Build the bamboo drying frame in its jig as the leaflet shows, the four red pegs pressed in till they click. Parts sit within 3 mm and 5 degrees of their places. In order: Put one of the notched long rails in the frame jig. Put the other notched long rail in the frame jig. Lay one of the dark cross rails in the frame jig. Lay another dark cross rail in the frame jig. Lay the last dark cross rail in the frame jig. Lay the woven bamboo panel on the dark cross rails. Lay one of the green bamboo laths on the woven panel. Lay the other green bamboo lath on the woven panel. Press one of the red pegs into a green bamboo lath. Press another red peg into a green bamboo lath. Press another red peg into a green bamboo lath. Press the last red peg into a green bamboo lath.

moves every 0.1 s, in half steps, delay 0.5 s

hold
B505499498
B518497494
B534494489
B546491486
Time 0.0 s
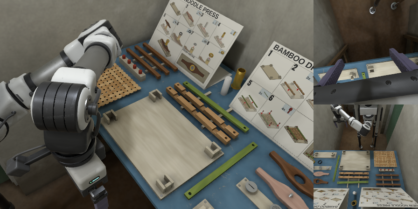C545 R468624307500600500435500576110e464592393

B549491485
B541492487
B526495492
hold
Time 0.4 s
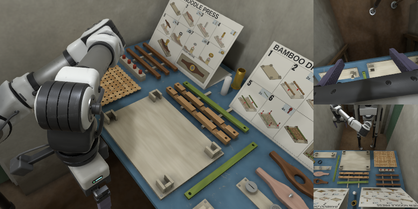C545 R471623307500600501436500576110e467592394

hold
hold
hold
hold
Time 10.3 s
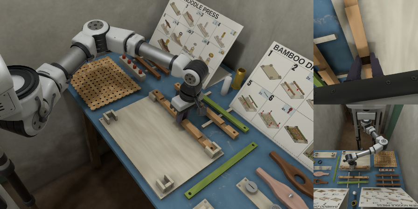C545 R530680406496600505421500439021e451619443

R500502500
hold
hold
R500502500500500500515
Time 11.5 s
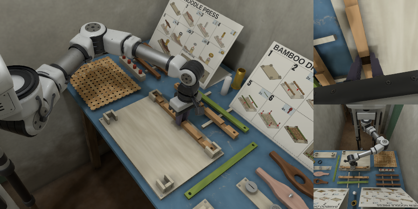C545 R530682406499600501421500439028e449621444

R500484500
R504468505
R512456510
R528450520
R543452533
R561464546
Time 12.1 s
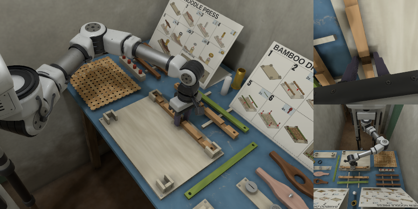C545 R530682405499600501421500439036e449621444

R572480554
R574498555
R566512552
R549518539
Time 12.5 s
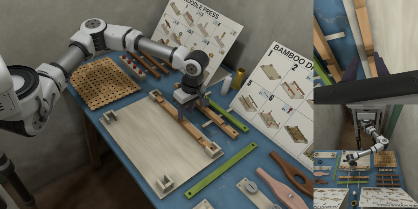C545 R534673408499600501421500439036e450617443

R531516525
R516510513
hold
hold
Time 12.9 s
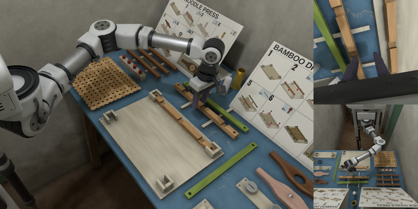C545 R548670419499600501421499439036e458616439

hold
hold
R500504500
R500512500
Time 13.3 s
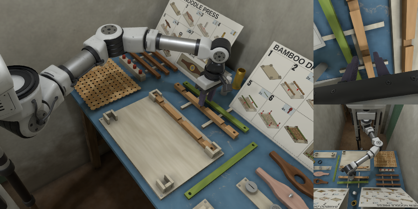C545 R553672423499600501421500439036e464618436

R500522500
R500530500
R500534500
R500532500
R500526500
R500516500
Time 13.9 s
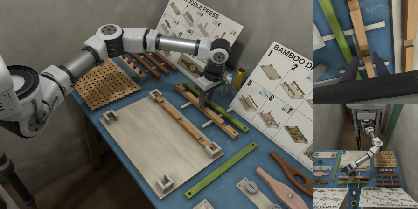C545 R553673423499600501421500439036e464618436

R500508500
hold
hold
R500500500500500500464
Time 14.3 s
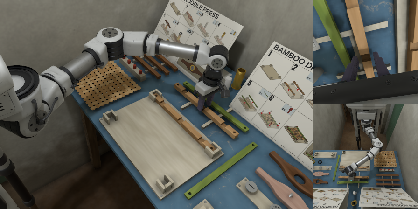C545 R553679424499600501421500439036e464621437

hold
hold
hold
hold
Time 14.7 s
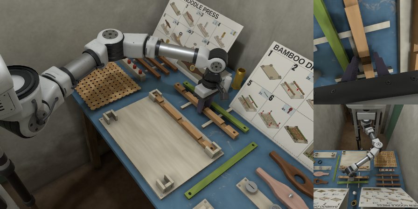C545 R553682424499600501421500439036e464622437

hold
hold
hold
R500492500
R498482499
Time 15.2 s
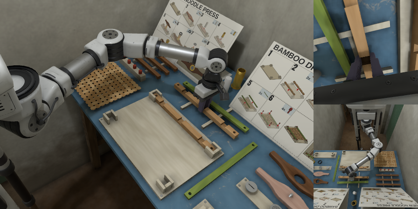C545 R553682424499600501421500439022e464622437

R495466497
R489454491
R472444480502500501500
R457440467
R438442456503500502500
R426452445
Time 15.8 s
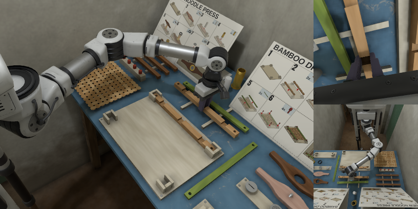C545 R553680423499600501421500439021e464622437

R417466437502500504500
R413478435502500504500e455486518
R412490434502500504500
R409498434502500504500
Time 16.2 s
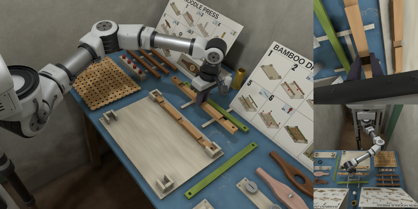C545 R547668419499600502421501439021e460616438

R407502433502500504500
R408500432502500504500
R408500432
R408502432502500504500
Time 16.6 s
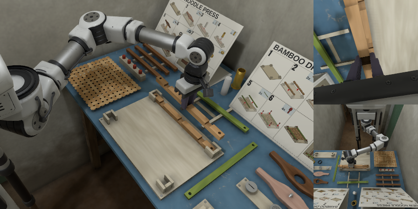C545 R530662406498600505421501439021e451610442

R410506433
R415514436502500504500
R427522444
R443528456501500503500
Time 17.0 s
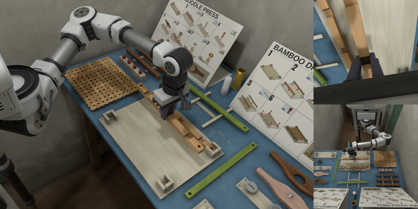C545 R512662392496600507421501439021e443608444

R463526472
R481520485
R493512493
hold
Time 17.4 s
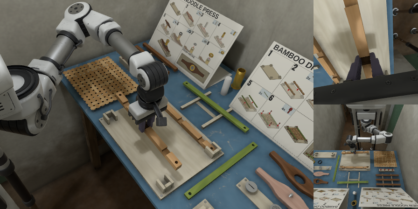C545 R495664379495599509421501439021e440605444

R500500500
hold
hold
R500502500
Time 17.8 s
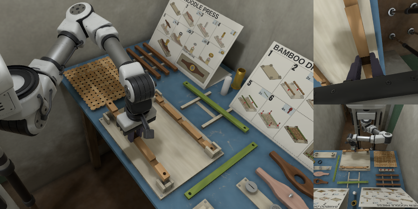C545 R488669374494599509421501439021e441605444

R500506500
R500510500
R500510500
R500510500
R500512500
R500512500
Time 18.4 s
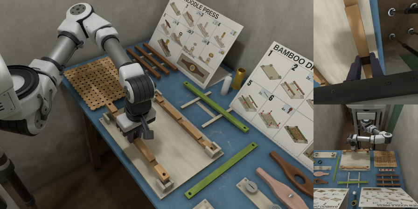C545 R488669374494599509421500439021e441605444

R501512498
R501512498
R500512500
R500512500
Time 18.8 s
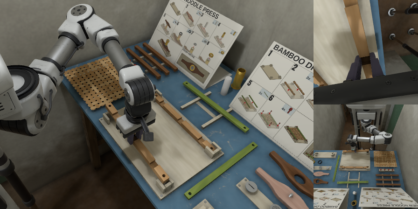C545 R488671374494599509421500439021e441606444

R500510500
R500512500
R500512500
R501510498
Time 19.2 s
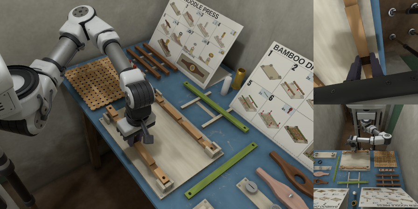C545 R488674374494599509421500439021e442607444

R503508495
R503508495
R504508498497498498500
R503510499495498497500e490520508
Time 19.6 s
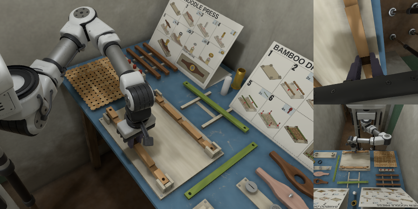C545 R488677374494599509421500439021e442608444

R503510499495500497500
R500512500493500496500
R500512500494500494500
R500512500496500495500
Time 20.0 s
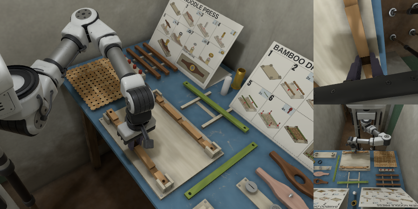C545 R488678373494599509421500439021e444609444

R500510500495500497500
R500508500497500498500
hold
hold
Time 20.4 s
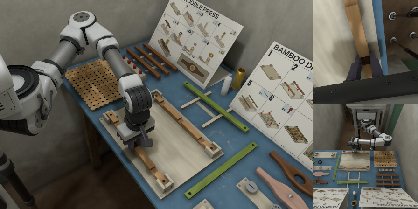C545 R488681374497600504421500439021e441613446

R500502500500500500515
hold
hold
hold
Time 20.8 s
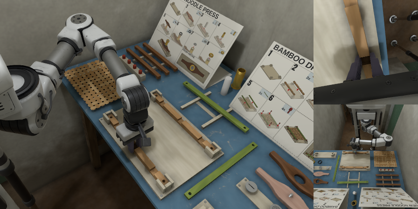C545 R489682373499600501421500439021e438616447

hold
hold
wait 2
R500494500
R499484502
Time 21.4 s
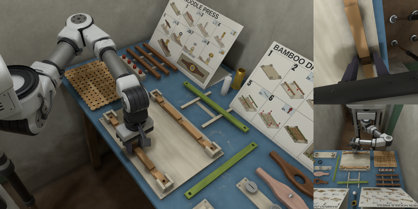C545 R489683374499600501421500439036e438616447

R500468507
R501456517500500500497
R501448536
R501448558
R502458582
R502470596
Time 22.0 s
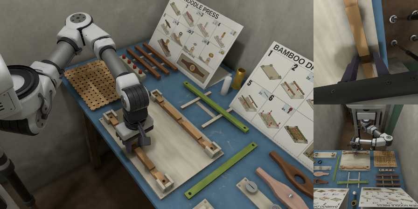C545 R488680374499600501421500439036e437615447

R501484605
R501494610
R501500613
R502500611
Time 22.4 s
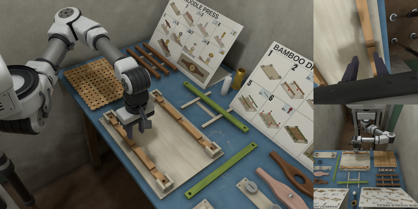C545 R489670382500600501421500439033e429611448

R502500611
R502500611
R501500613
R502500611
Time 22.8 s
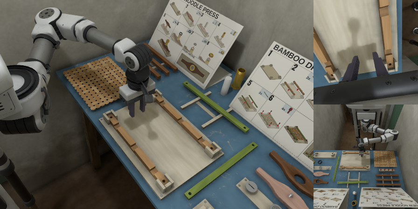C545 R489667404499600501421500439033e413613450

R502500611
R502500611
R501500613
R501500613
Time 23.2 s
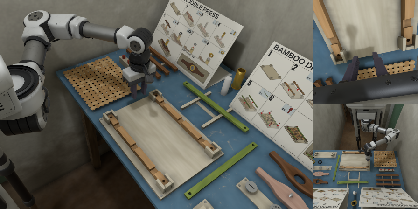C545 R489667426499600500421500439033e403616449

R502500611
R503500609500500500500
R503504609
R505508608
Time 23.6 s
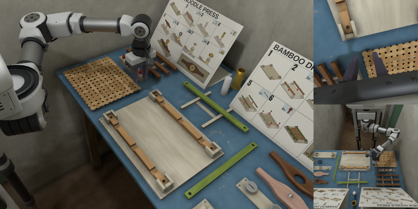C545 R489667446499600500421499439033e399618449

R504516600
R504522586
R502522563
R503516540
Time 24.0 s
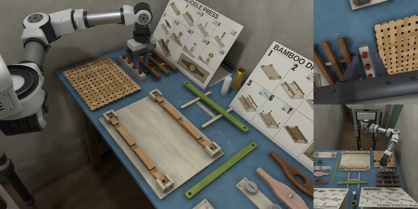C545 R489667472499600500421499439033e401618449

R504508519
hold
hold
hold
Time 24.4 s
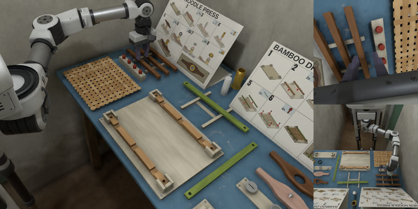C545 R489671491498600500421499439033e408620450

R500504500
R500512500
R500522500
R503530499
R503534499
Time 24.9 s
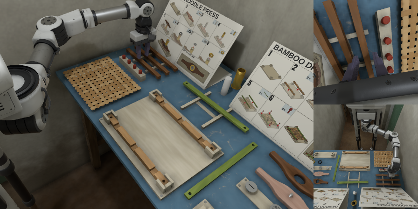C545 R489672494499600500421499439033e411621451

R501534498
R500526500
R500516500
R500508500
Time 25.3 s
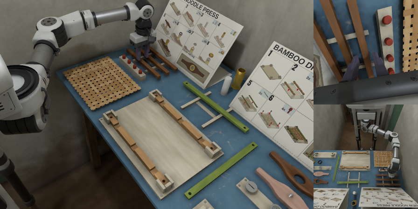C545 R489675495498600501421499439033e411622451

hold
hold
R500500500500500500467
hold
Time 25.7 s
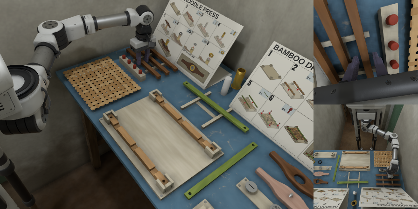C545 R490681494498600501421499439033e410625451

hold
hold
hold
hold
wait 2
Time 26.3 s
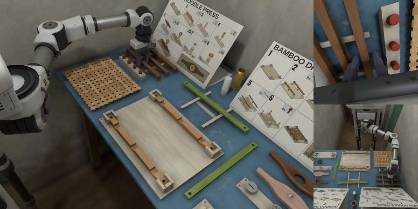C545 R489682494499600501421499439033e410626451

R500492500
R501482498
R502466494500496500500e498492499
R505454484500492500500
R508450465500486500500
R515452443500478500500
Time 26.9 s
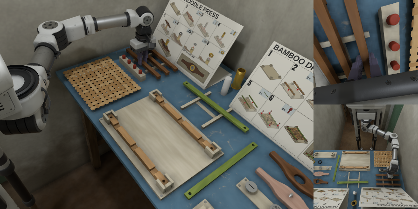C545 R489682494499600501421499439017e410626451

R521464419500470500500
R529478402500466500500
R532490392500462500500
R531496389498462499500
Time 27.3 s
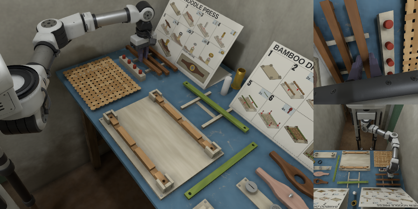C545 R490675492499600501423499436017e410624451

R531500389498462499500
R531500389498462499500
R532500387500460500500
R531500389500460500500
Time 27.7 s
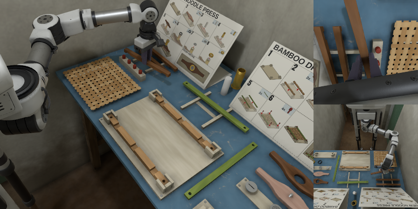C545 R495668476499600502439500421017e409620450

R533500390498462499500
R533500390497462501500
R531500389497462501500e555492495
R530500391500460500500e559490493
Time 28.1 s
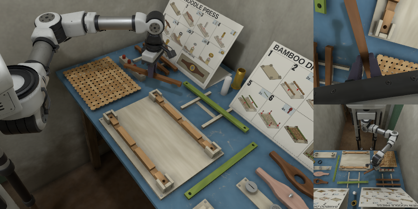C545 R502668453499600501462501408017e411618450

R530500391500460500500e563490491
R531500389500462500500
R531502389498462499500
R533500390498462499500
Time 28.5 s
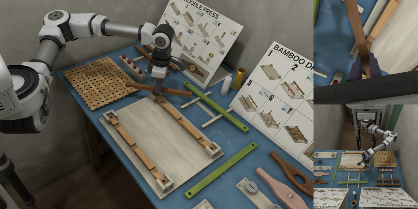C545 R508668431499600501488501401017e419615450

R531500389500462500500
R531500389500462500500
R530508394501460498500
R530516398498462499500e580498461
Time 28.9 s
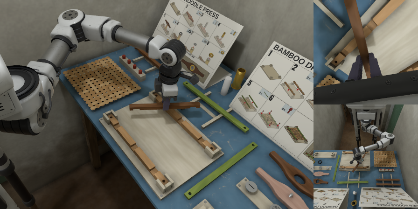C545 R515668408499600501515502401017e432613448

R526524412498468499500e572508463
R519530429500474500500
R512528455500482500500
R505522477500490500500
